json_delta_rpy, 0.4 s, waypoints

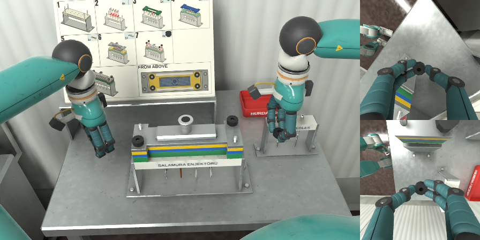R 405 -214 167, 0 1 -100, 96 -28 -1, 15, tips 0 -16 145, 12 16 146, -12 15 146. L 551 179 146, 0 0 -100, 94 33 0, 15, tips 0 17 145, 12 -15 147, -12 -15 146. Base. Camera -24 165 692, 71 -24 -66, -36 -93 -5

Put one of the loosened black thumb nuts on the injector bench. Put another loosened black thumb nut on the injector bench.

{"right": {"position": {"x": 0.3, "y": 0.4, "z": -81.2}, "rotation": {"roll": -0.6, "pitch": 0.2, "yaw": -48.9}, "grip": 0.00, "thumb": {"thumb_x": 0.0, "thumb_y": 19.2, "thumb_z": -8.8}, "index": {"index_x": 0.0, "index_y": -16.3, "index_z": -6.8}, "middle": {"middle_x": 0.0, "middle_y": -14.3, "middle_z": -5.8}}, "left": {"position": {"x": -0.1, "y": -0.9, "z": -91.6}, "rotation": {"roll": -0.1, "pitch": 0.1, "yaw": -49.6}, "grip": 0.00, "thumb": {"thumb_x": 0.0, "thumb_y": -20.2, "thumb_z": -9.3}, "index": {"index_x": 0.0, "index_y": 16.8, "index_z": -6.8}, "middle": {"middle_x": 0.0, "middle_y": 16.3, "middle_z": -6.4}}, "base": {"forward": -0.1, "left": 0.2, "turn_left": 0.0}}
